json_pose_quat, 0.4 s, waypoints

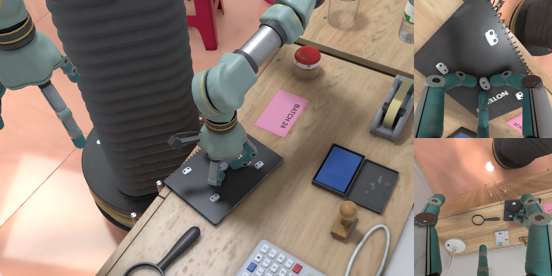R 560 -129 292, 0 0 -100, 0 100 0, 142, tips 0 -82 147, 71 41 147, -71 41 147. L 550 144 14, 0 0 -100, -89 -45 0, 27, tips 0 23 133, 18 -10 132, -19 -10 133. Camera 1119 34 844, -62 9 -78, 22 97 -7
{"right": {"position": [0.560, -0.129, 0.292], "rotation": [0.001, 0.000, -1.000, 0.000], "gripper": 0.142, "thumb": [0.000, -0.082, 0.147], "index": [0.071, 0.041, 0.147], "middle": [-0.071, 0.041, 0.147]}, "left": {"position": [0.550, 0.144, 0.014], "rotation": [0.000, 0.851, -0.525, 0.000], "gripper": 0.027, "thumb": [0.000, 0.023, 0.133], "index": [0.018, -0.010, 0.132], "middle": [-0.019, -0.010, 0.133]}}

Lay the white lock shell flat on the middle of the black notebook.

{"left": {"position": [0.549, 0.145, 0.028], "gripper": 0.033, "thumb": [0.000, 0.024, 0.133], "index": [0.022, -0.013, 0.132], "middle": [-0.022, -0.013, 0.133]}}
